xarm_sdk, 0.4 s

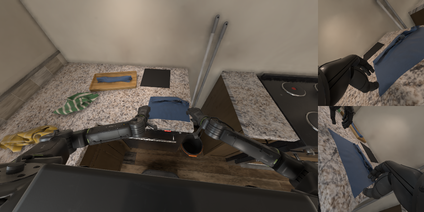R 466 -149 977, 35 3 -93, 79 52 32, 27, tips 12 20 104, 17 60 105, 3 59 105, -11 60 102, -23 62 92. L 463 109 975, 35 0 -94, -94 0 -35, 26, tips 12 -20 105, 18 -59 105, 3 -59 105, -11 -59 102, -23 -61 92. Base. Head 6 54. Camera 126 7 1542, 58 6 -81, 10 -100 0
right.set_servo_cartesian([465.8, -149.3, 977.1, 161.1, 9.0, 120.1])
right.set_gripper_position(290)
right.move_thumb(12.3, 19.5, 104.4)
right.move_index(17.4, 59.7, 105.4)
right.move_middle(3.2, 59.4, 105.2)
right.move_ring(-10.8, 59.7, 102.4)
right.move_little(-23.3, 61.7, 91.7)
left.set_servo_cartesian([462.8, 109.1, 974.6, -159.7, -0.1, -90.1])
left.set_gripper_position(272)
left.move_thumb(12.1, -20.3, 104.6)
left.move_index(17.8, -58.5, 105.4)
left.move_middle(3.1, -58.8, 105.3)
left.move_ring(-10.5, -58.9, 102.4)
left.move_little(-22.7, -60.7, 92.2)
base.move(0.0, 0.0, 0.0)
head.move(5.7, 54.3)

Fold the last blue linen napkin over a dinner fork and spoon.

right.set_servo_cartesian([469.9, -148.2, 973.9, 164.4, 5.8, 116.8])
right.set_gripper_position(327)
right.move_thumb(12.3, 17.4, 104.4)
right.move_index(17.4, 60.7, 105.4)
right.move_middle(3.3, 61.4, 105.2)
right.move_ring(-10.8, 61.9, 102.4)
right.move_little(-23.3, 62.7, 91.7)
left.set_servo_cartesian([465.7, 110.2, 972.6, -162.9, 0.1, -90.6])
left.set_gripper_position(314)
left.move_thumb(13.1, -18.2, 104.6)
left.move_index(17.8, -60.5, 105.4)
left.move_middle(3.1, -60.8, 105.3)
left.move_ring(-10.5, -60.9, 102.4)
left.move_little(-22.7, -62.7, 92.2)
base.move(-0.1, 0.0, 0.0)
